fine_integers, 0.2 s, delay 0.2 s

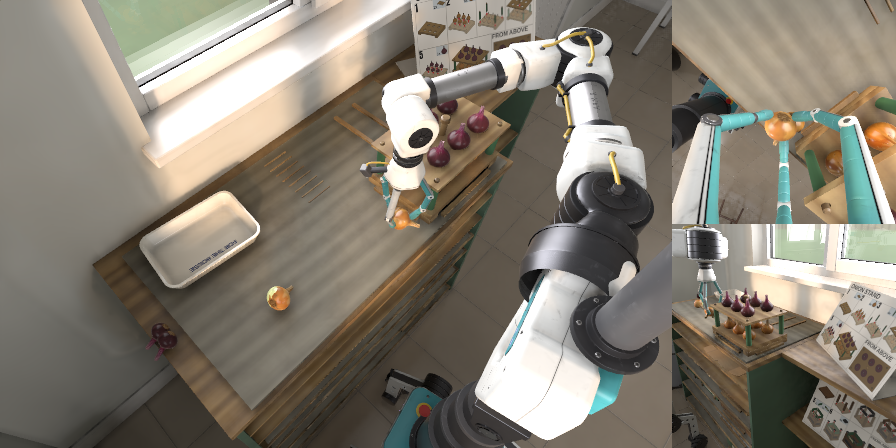R 363 -272 95, 0 0 -100, 11 -99 0, 40, tips 0 -25 198, 17 11 197, -29 17 200. Base. Camera 136 308 969, 32 -46 -83, -83 -56 -1
36260,-27189,9522,-31339,-1774,27,4016,0,-2534,19786,1679,1098,19731,-2949,1701,19981,0,0,0

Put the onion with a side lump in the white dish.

45569,-21619,11465,-31438,-554,38,2560,-50,-1539,19572,1300,1380,19705,-1046,-144,19280,-3,-13,-2
